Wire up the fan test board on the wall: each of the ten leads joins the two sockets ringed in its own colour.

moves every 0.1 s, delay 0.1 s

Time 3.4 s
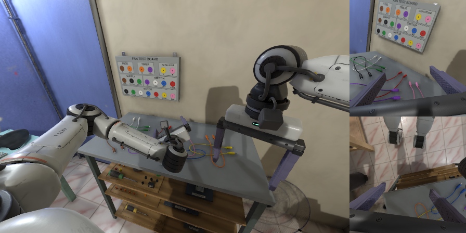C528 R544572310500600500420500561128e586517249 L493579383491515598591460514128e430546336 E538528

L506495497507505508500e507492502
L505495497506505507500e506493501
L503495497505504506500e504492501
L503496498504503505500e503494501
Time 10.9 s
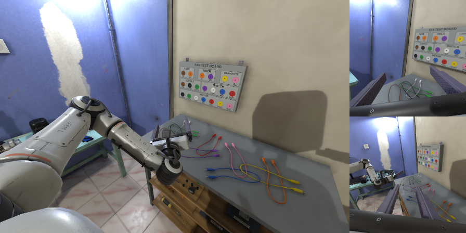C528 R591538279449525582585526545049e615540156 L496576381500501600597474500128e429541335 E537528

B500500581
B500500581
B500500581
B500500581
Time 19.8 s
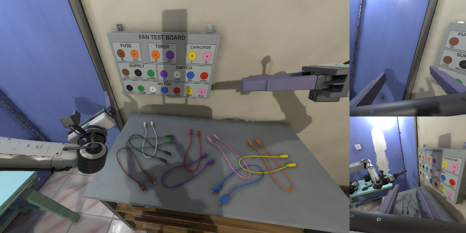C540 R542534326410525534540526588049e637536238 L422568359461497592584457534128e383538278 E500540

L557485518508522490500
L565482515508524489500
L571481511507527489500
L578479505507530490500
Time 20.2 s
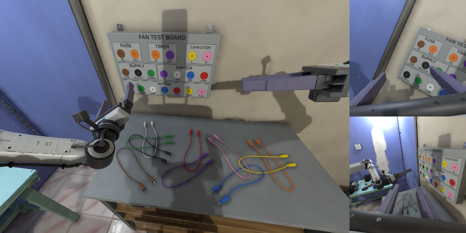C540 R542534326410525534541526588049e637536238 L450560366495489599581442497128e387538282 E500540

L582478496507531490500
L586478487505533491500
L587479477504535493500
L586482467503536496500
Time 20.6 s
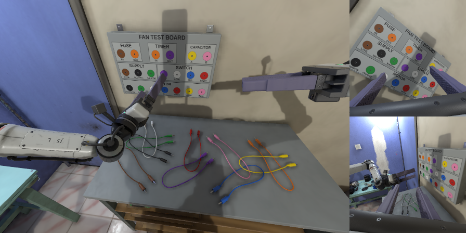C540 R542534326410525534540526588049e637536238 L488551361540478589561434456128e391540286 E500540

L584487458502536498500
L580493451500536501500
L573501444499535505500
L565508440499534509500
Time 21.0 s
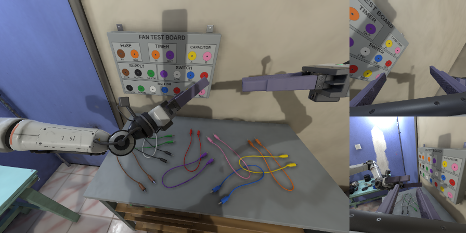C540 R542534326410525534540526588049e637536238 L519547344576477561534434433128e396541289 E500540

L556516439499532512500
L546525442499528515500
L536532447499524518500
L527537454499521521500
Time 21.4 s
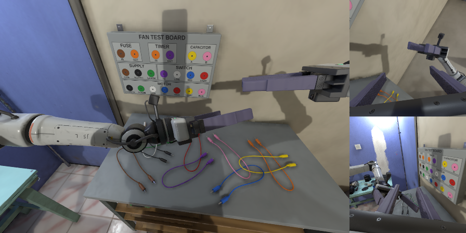C540 R542534326410525534540526588049e637536238 L544558316598499517513438423128e404543294 E500540

L518542464499516523500e516506507
L510545475501511525500e518498508
L504544486502506525500e518501507
L498542499502501525500e518505506
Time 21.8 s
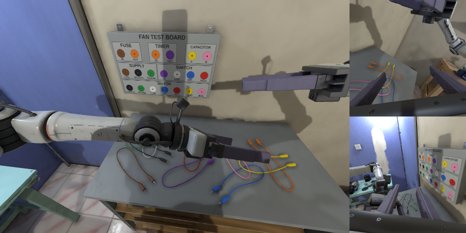C540 R542533326410525534541526588049e637536239 L549576304594535500521444420128e412545297 E500540

L493538509504497524500e517506505
L489533518505493523500e515506504
L486527525505490521500e516505504
L483520531506487519500e516503504
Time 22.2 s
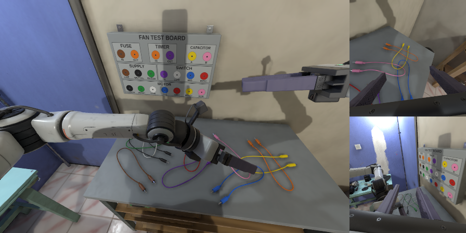C540 R542534326410525534540526588049e637536238 L545591312576564511545460420128e419548299 E500540

L481514534507484517500e514504503
L480507535507482514500e515502503
L478501535507481512500e514504502
L478496535507481510500e513504502
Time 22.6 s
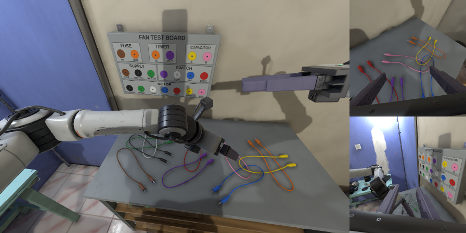C540 R542534326410525534540526588049e637536238 L536595327554576536572481433128e425549300 E500540

L478493532507481508500e513502502
L478491528507481506500e511503501
L479489524506482505500e511503501
L480489521506483504500e510502501
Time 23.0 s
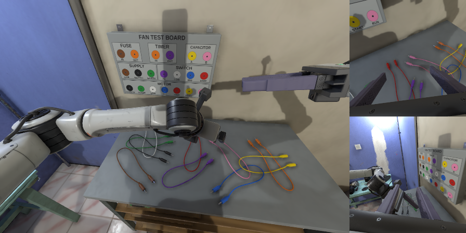C540 R542534326410525534540526588049e637536238 L526591340533576556589494455128e430551301 E500540

L482489517506485502500e508501501
L484489514505487501500e506502500
L487490511504489501500e506502500
L489492508503491501500e506502500
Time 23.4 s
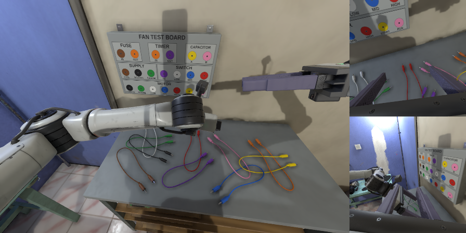C540 R542534326410525534540526588049e637536238 L519586346519572567597499474128e433551301 E500540

L491495505502493501500
L495496503502496500500
L498498502501498500500
hold
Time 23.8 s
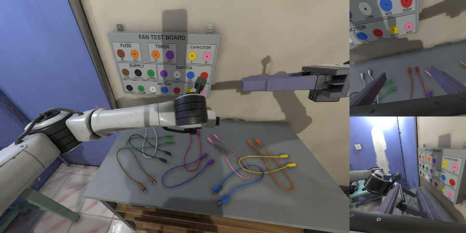C540 R542534326410525534540526588049e637536238 L517584348513571570598500481128e434551301 E500540

hold
hold
R501501499496502500500 L500502500500500500460
R502503498492504501500 L501504501500500500460
R503504496487507501500 L501506502500500500460
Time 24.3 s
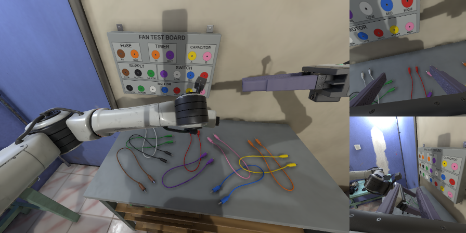C540 R542534325410526535542529586049e637536237 L517585348513571569598500482128e434552301 E500540

R505506495483509502500 L501507503
R506508494478512502500 L500509504
R507510493473514502500 L501511504500501500460
R508511495472515503500 L501513505500500500460
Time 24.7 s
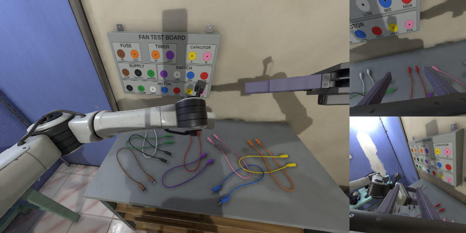C540 R544537323415535540553553566049e637535234 L517588349513571569598500481088e434554300 E500540

R509512497471515503500 L501515506500500500460
R509513499471515503500 L502517507500500500462
R508514501471515503500 L501518508
R509515503471515503500 L502518507
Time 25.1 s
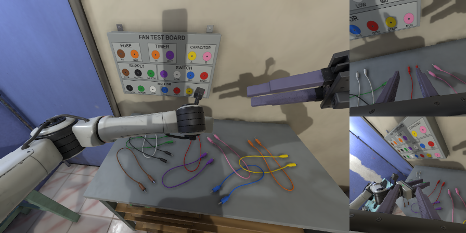C540 R548542322423549540561576524049e637535236 L518595352513571569598500481048e434557300 E500540

R509515505471515503500 L501518507
R509515507471515503500 L501518507
R509516509471515502500 L501516507
R509517511471515502500 L501513505500501500500
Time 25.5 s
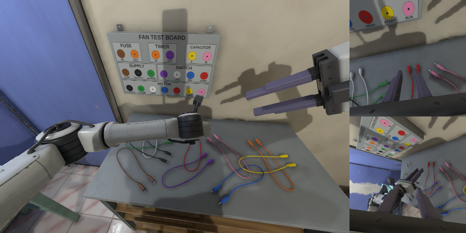C540 R552549325429562532557578475049e635535244 L518603356513571569598500481031e435560299 E500540

R510518513472515503500e493497523 L501512504
R510518514472515503500e492497523 L501510504
R509518516472515502500e489498527 L501507503
R509519519473515502500e488499528 L500506502
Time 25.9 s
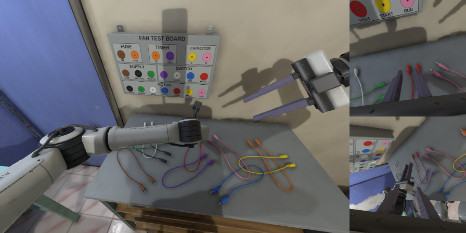C540 R556557330431570520545563437049e633535252 L519608357513571569598500481031e435562298 E500540

R509518521473515502500 L500504502
R510518522474514502500 L500503501
R509518523475513502500
R508516522478512502500
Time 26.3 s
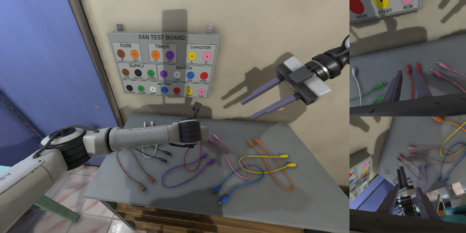C540 R561565340432573503524526407049e624534269 L519610358514571569598500481031e436563298 E500540

R507513519482510501500
R505510514487508501500
R503507509492505501500
R502503504496502500500
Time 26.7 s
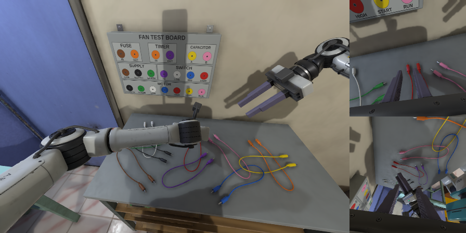C540 R563570347429571494511502401049e617535278 L519610358513571569598500481031e436563298 E500540

hold
hold
hold
L501507506
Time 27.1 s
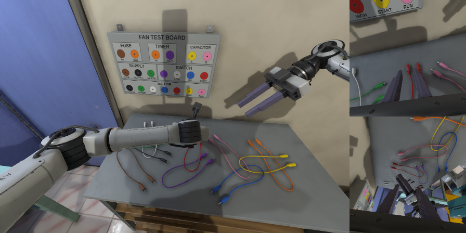C540 R563571348429571493510499400049e617535279 L519610358514571569598500481031e436563298 E500540

L502515512
L503522516
L504525518
L503522516e508501500
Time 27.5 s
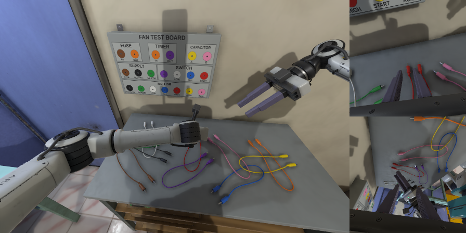C540 R563571348430571493510500400049e617535279 L520617364513571569598500481031e439566297 E500540

L502516512e506494502
R500500500 L501507506e503495502
L499505503e501499500
Le501501500
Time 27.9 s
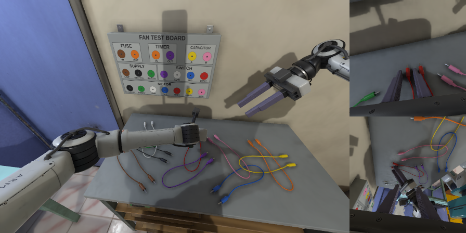C540 R563570348430571493510500400049e617535279 L521621368514571569598500480031e441564298 E500540

hold
L499505502500499500469
hold
hold
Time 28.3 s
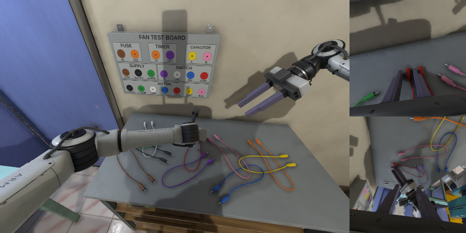C540 R563570348430571493510500400049e617535279 L521621368514570570598500481031e441564298 E500540

hold
hold
hold
hold
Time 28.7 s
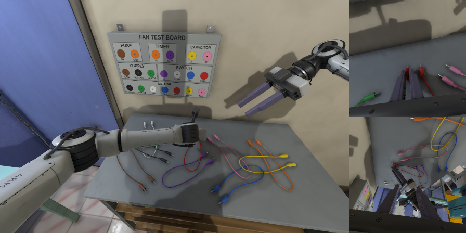C540 R563570348430571493510500400049e617535279 L520621368514570570598500481011e440563298 E500540

hold
L500498497
L500489493
L500473489500501498500
L500461487501501496500
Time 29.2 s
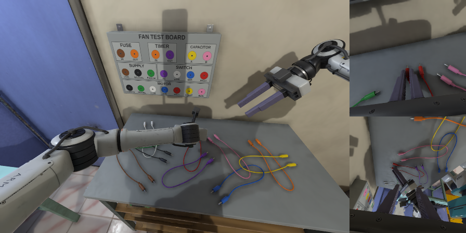C540 R563571348430571493510500400049e617535278 L520619366514571570598500481011e440563298 E500540

L502450490502501492500
L505441493503501489500
L505437494504501488500e483481503
L505437496505501487500e483482502
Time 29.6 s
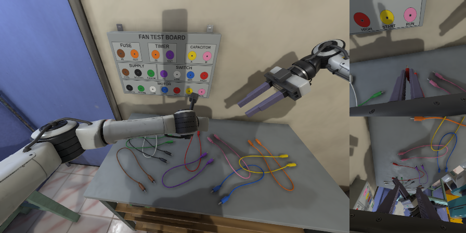C540 R563571348429571493510500400049e617535279 L522594362525565572597487479011e430554300 E500540

L506437497505502487500e487482502
L507437496505502487500
L507436496505502487500
L506436496505502486500
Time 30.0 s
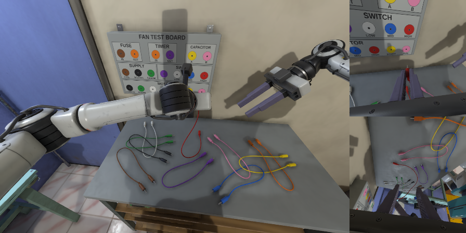C540 R563571348429571493510500400049e617535279 L524566360539553575592470474011e425547300 E500540

L505436496504502486500
L505438496504502487500e498483501
L505442497504501489500e498482501
L504449497504501490500e502485501
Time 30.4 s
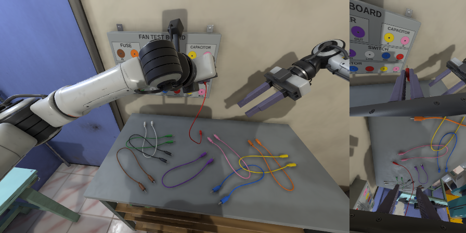C540 R563571348429571493510500400049e617535279 L527538358550539577583454470011e424540301 E500540

L503460498503501493500e503488501
L502469499502501496500e503490501
Re500498501 L501475500501500497500e503489500
L500480500
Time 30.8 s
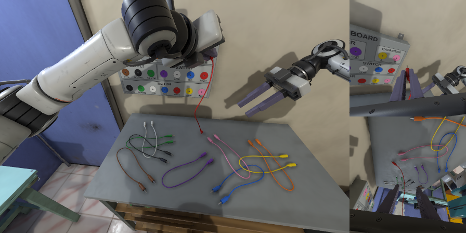C540 R563571348430571493510500400049e617535279 L528522357554532578578447467011e425535301 E500540

L500482500500500499500
L500480500
L500481500
L501480500501500500500
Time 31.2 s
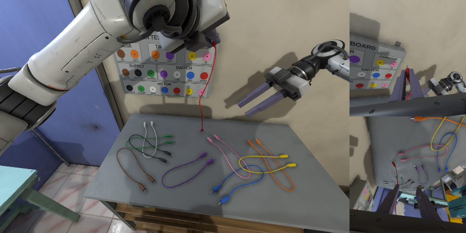C540 R563571348430571493510500400049e617535279 L528513357555531578578446467011e427530301 E500540

L500474500
L500467500
L500457499
L500450499
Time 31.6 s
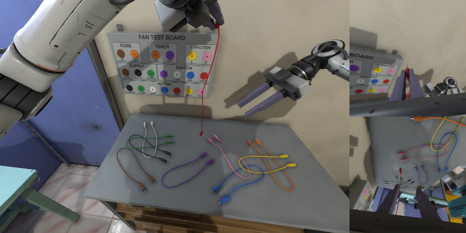C540 R563571348430571493510500400049e617535279 L528500357555531578578447467011e431521300 E500540

L500450500
L500456500
R500499500 L500467500
R500498500 L500478500
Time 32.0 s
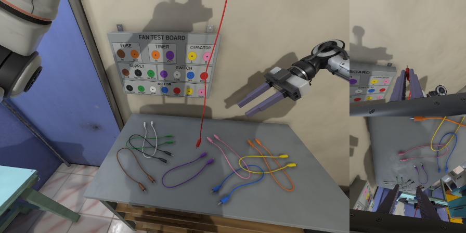C540 R563571348430571493510500400049e617535279 L528480357555531578578447467011e436508297 E500540

L500489500
hold
hold
hold
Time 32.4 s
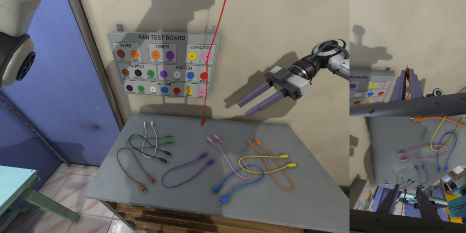C540 R563570348430571493510500400049e617535279 L528475357555531578578447467011e437507296 E500540

hold
hold
hold
hold
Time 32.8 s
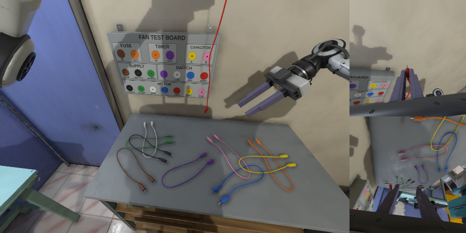C540 R563570348430571493510500400049e617535279 L528475357555530578578447467011e437507297 E500540

hold
hold
hold
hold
